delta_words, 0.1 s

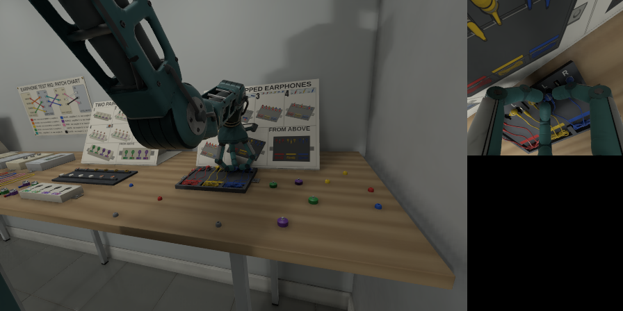R -16 241 626, 0 100 0, 12 0 -99, 17, tips 0 -13 136, 19 11 137, -14 8 136. Base. Camera 255, -3 30 95, 100 10 0

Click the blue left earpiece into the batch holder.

R up 4 tipaway 0 open 1t500499500i500500501m500500500 B500500500
